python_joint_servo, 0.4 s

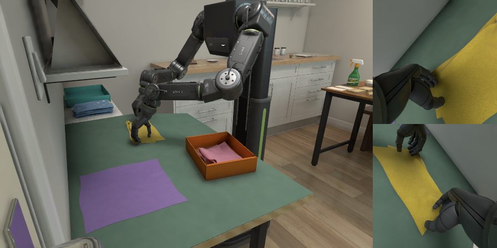R joints 23 23 -44 94 21 -71 25, 490 -93 32, -17 -5 -98, 93 31 -18, 19, tips 13 18 105, 13 61 105, 5 36 63, -9 34 56, -18 32 50. L joints 36 23 -55 79 25 -67 41, 542 110 17, -20 2 -98, -98 8 21, 31, tips 12 -17 104, 17 -61 105, 3 -61 105, -10 -61 103, -23 -63 92. Torso joints 800. Base. Camera 749 1016 435, -38 -85 -37, -91 41 -1
right.servo_j([0.403, 0.393, -0.766, 1.640, 0.364, -1.239, 0.437])
right.gripper.move(0.019)
right.move_thumb(0.013, 0.018, 0.105)
right.move_index(0.013, 0.061, 0.105)
right.move_middle(0.005, 0.036, 0.063)
right.move_ring(-0.009, 0.034, 0.056)
right.move_little(-0.018, 0.032, 0.050)
left.servo_j([0.627, 0.397, -0.965, 1.378, 0.434, -1.161, 0.724])
left.gripper.move(0.031)
left.move_thumb(0.012, -0.017, 0.104)
left.move_index(0.017, -0.061, 0.105)
left.move_middle(0.003, -0.061, 0.105)
left.move_ring(-0.010, -0.061, 0.103)
left.move_little(-0.023, -0.063, 0.092)
torso.move(0.800)
base.move(0.000, 0.000, 0.000)

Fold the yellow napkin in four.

right.servo_j([0.435, 0.336, -0.775, 1.516, 0.341, -1.180, 0.430])
right.gripper.move(0.018)
right.move_ring(-0.009, 0.034, 0.055)
left.servo_j([0.626, 0.397, -0.965, 1.377, 0.434, -1.161, 0.723])
left.gripper.move(0.032)
left.move_index(0.018, -0.062, 0.106)
left.move_middle(0.004, -0.061, 0.105)
left.move_ring(-0.010, -0.061, 0.102)
left.move_little(-0.023, -0.064, 0.092)
